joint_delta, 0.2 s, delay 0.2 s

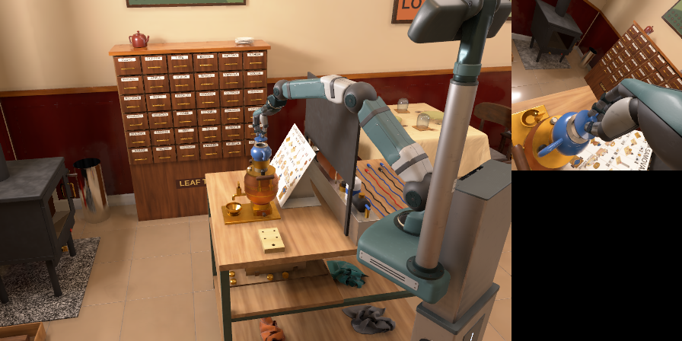R joints 2 42 61 39 1, 788 -5 381, 2 1 -100, 100 -5 2, 8, tips 15 35 124, 22 58 125, 4 58 124. Torso joints 703. Base. Camera -423 1030 974, 69 -58 -43, -64 -77 -1

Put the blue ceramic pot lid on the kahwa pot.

R501501504493499492t501508498i499493498m500498499 B500500500
